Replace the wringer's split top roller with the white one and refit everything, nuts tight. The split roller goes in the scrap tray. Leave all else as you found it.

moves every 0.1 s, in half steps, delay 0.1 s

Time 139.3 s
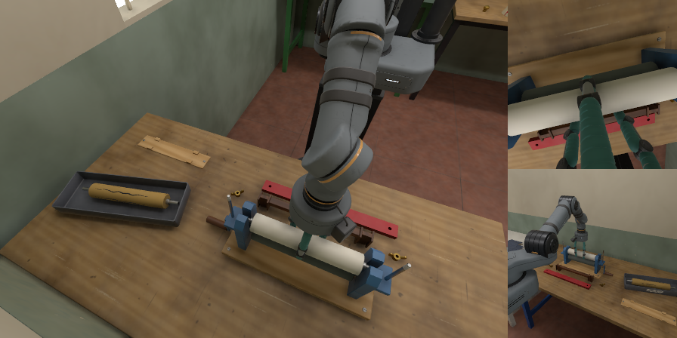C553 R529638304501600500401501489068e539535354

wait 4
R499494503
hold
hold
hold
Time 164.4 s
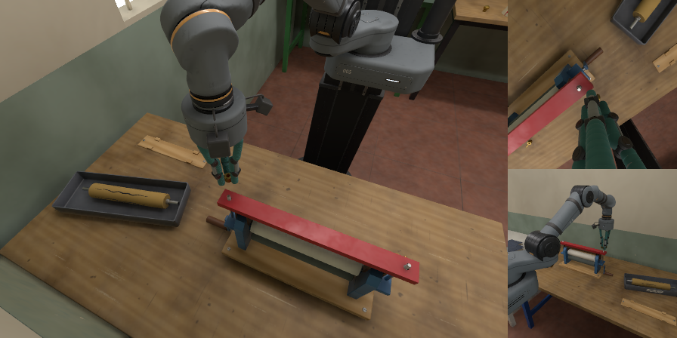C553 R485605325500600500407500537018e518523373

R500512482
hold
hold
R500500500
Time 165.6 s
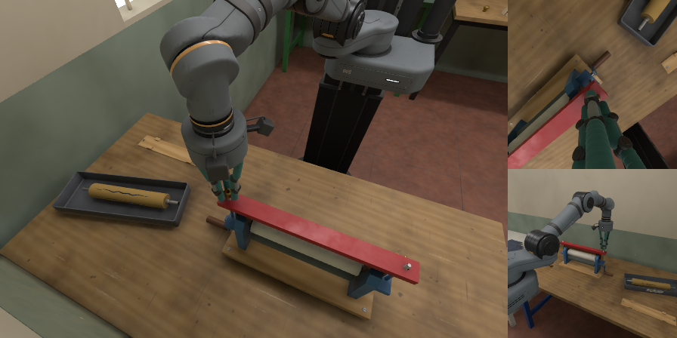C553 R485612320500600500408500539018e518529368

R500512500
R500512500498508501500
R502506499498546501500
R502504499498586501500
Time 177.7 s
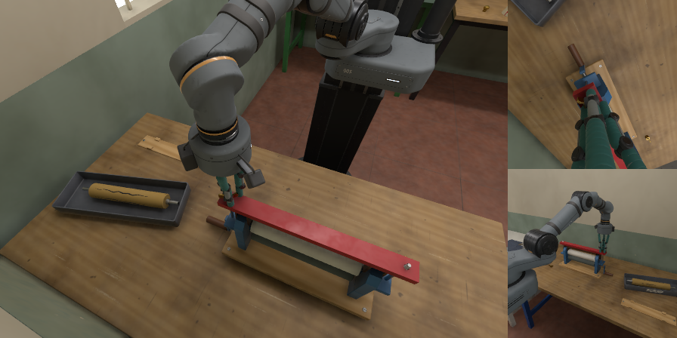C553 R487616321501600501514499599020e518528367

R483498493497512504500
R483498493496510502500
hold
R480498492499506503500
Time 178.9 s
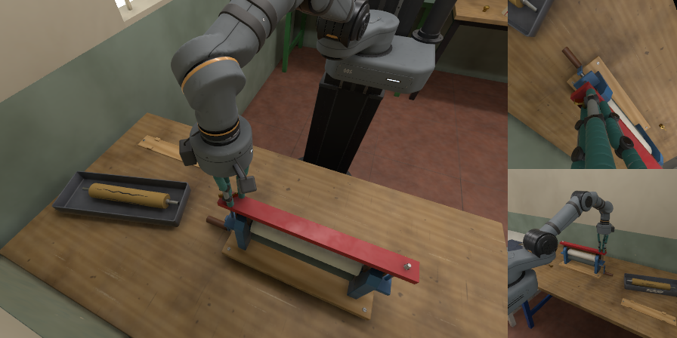C553 R488616321501600501533498594021e519528366

R478498493496508505500
R477498494496506505500
R478498496498506505500
R478498496498508505500
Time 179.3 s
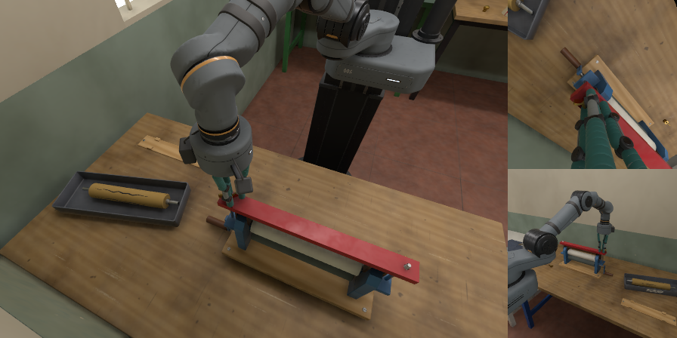C553 R488616321502600501538499592021e519528367

R478498496498510505500
R478498496497514504500
R478498496497516504500
R476498497498514505500
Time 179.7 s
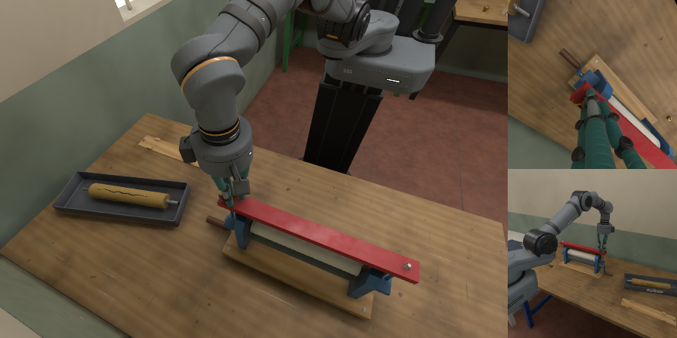C553 R488616320502600501544498590021e519528366

R476498497498510505500
hold
hold
R475498500498506505500
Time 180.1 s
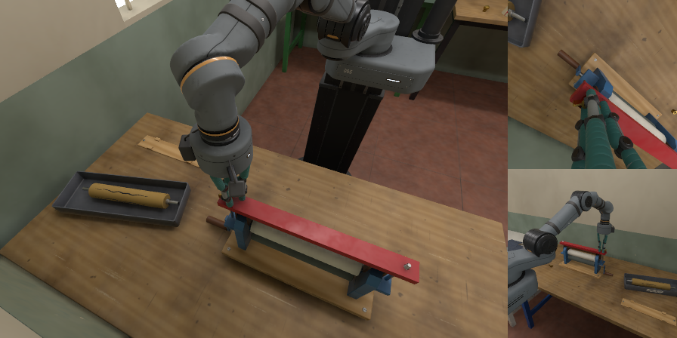C553 R488616320502600501550498587020e519528366

R475498500498512505500
R475498500498516505500
R475498500498516505500
R475498500498516505500
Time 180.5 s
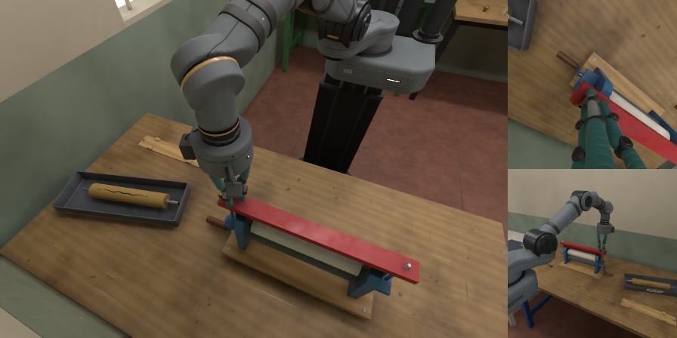C553 R488616320502600500555498583020e519528366

R473498501498516505500
R474498502500516504500
R474498502501516506500
R472498503498516505500
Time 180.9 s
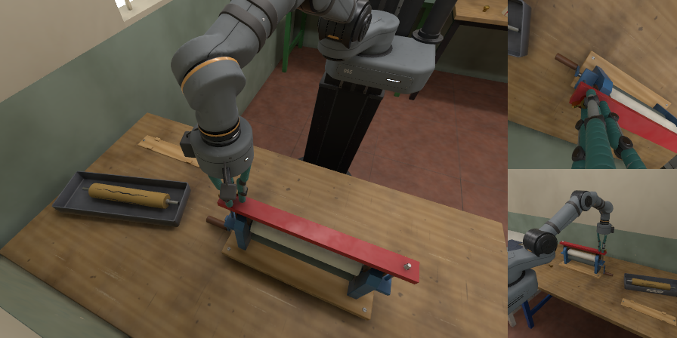C553 R489616320502600500563498577019e519528366

R472498503498516505500
R473498505498514505500
R473498505498510505500
R471498506500508504500
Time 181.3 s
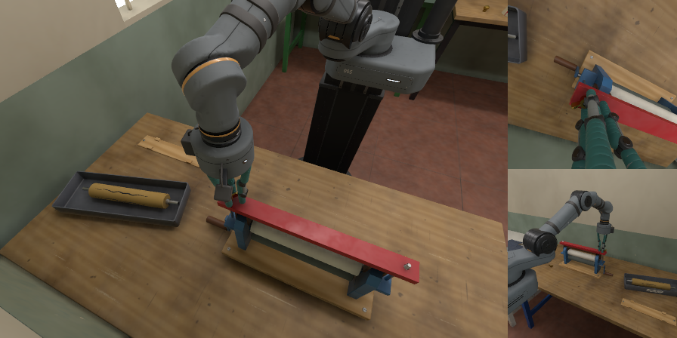C553 R489616319502600500570498571019e520528366

R471498506500508504500
R471498506499508507500
R471498506499508507500
R471498506500510504500
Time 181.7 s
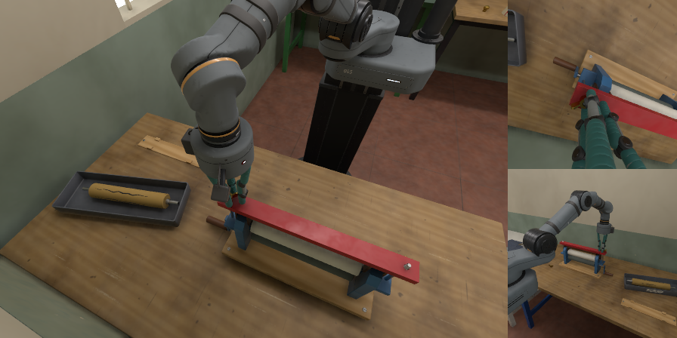C553 R489616319502600500573498568019e520528366

R470498507500514504500
R470498507499516507500
R469498510499516507500
R469498510501518506500
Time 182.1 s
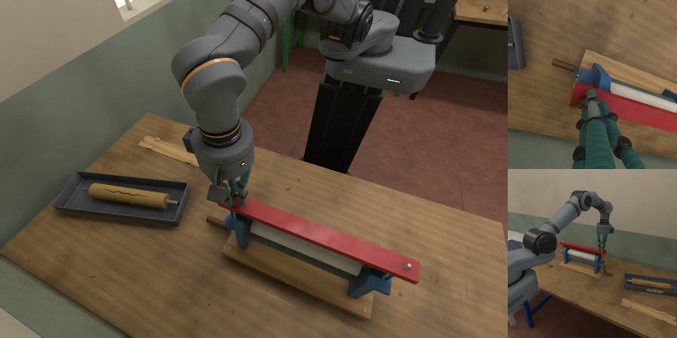C553 R489616319502600500578498563017e520528366

R496502500500498500500
hold
hold
hold
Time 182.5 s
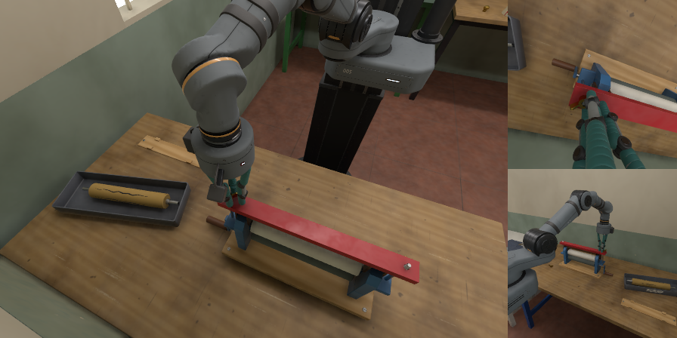C553 R489616319503600500577498564016e520527366

hold
R499500498500500500500
hold
R499500498
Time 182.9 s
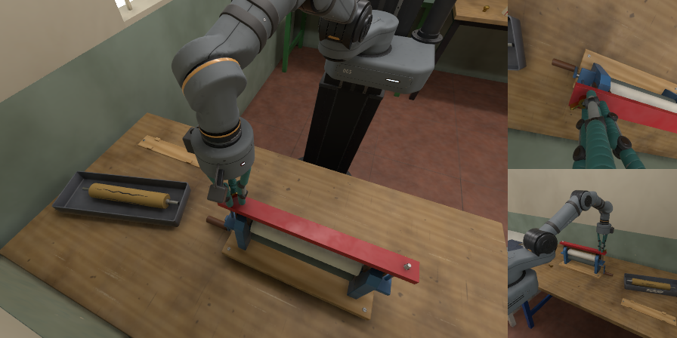C553 R489616319503600500577498564016e520528365

hold
R500500500500500500500
hold
hold
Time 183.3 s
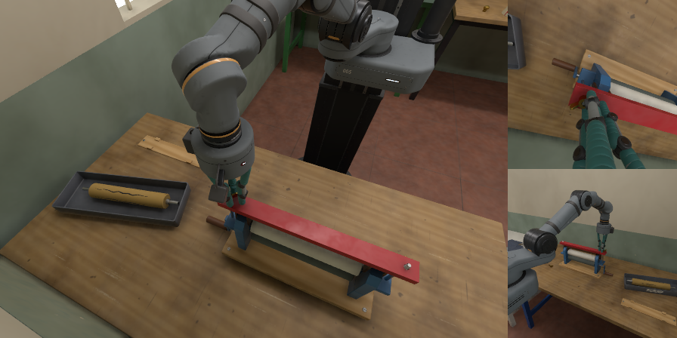C553 R489616319503600500575498566016e520527366

hold
R499500498500504500519
hold
hold
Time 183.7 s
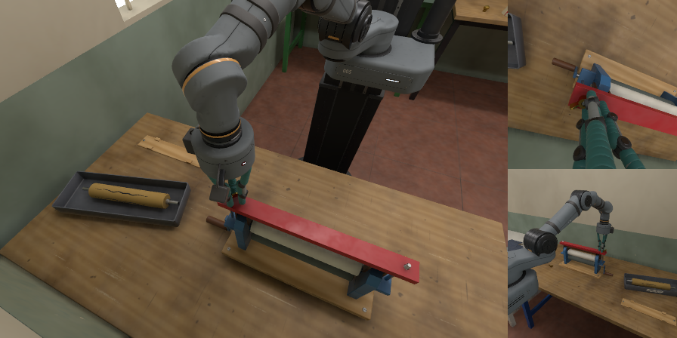C553 R489616319503600500575498566017e520527365

hold
hold
hold
hold
R498490501500504500500
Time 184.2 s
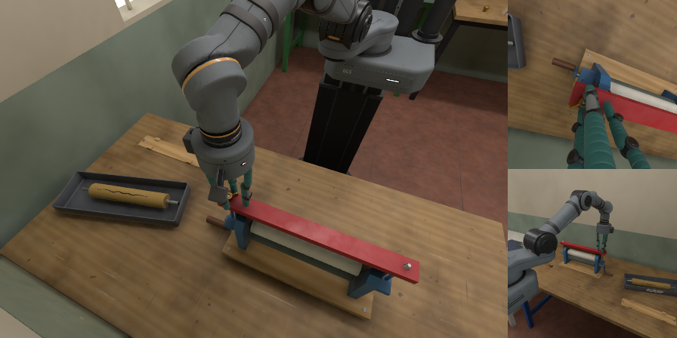C553 R489616319503600500576498565034e520527365

R496472502500506500512
R506448499500498500500
R525430496500488500500
R552438491500478500500
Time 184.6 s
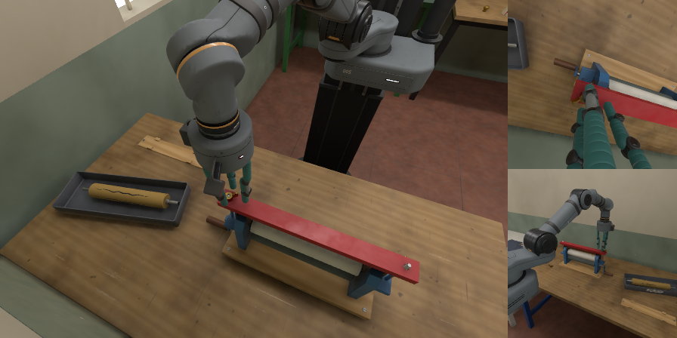C553 R489610319502600500577498564041e521525366

R570462488500470500500
R581488487500466500500
R583502486500464500500
R582510484500464500500
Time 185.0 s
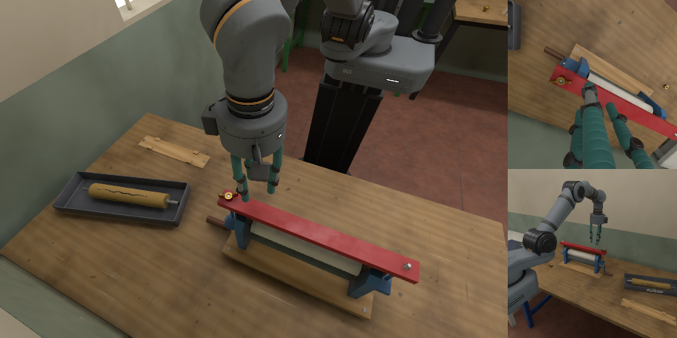C553 R503601316502600499562499578046e530517368

R582514484500464500500
R583518486499464498500
R583520486499464498500
R583522486500464500500
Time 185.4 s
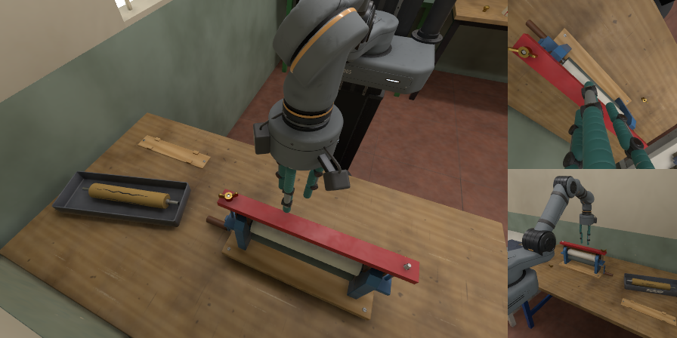C553 R521604313502600499538500593046e540513367

R585522485500464500500
R583522486499464498500
R581522487499464498500
R581522487500464500500
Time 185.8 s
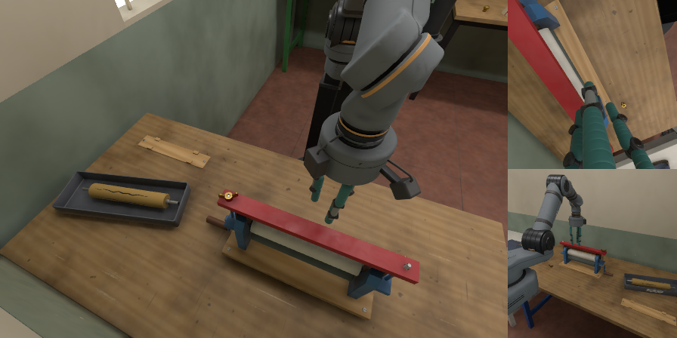C553 R540609310502600500510500599046e549512364

R583522486500464500500
R585522485499464498500e537512485
R583522486497466499500e537514485
R581524487497466499500
